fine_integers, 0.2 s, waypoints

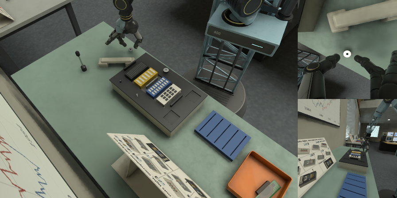R 372 -481 53, 0 0 -100, 26 -96 0, 42, tips 0 -34 176, 30 125 157, 0 31 178, -30 125 156. Base. Camera 1115 102 899, -46 -30 -84, -50 87 -3
37229,-48144,5273,31109,4197,-6,4193,0,-3406,17583,3034,12486,15672,0,3116,17806,-3034,12490,15647,0,0,0

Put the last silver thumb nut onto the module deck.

37284,-48135,3644,31146,4023,-17,3190,0,-3107,17533,3034,12332,15826,0,2641,17706,-3034,12336,15802,3,-4,-2
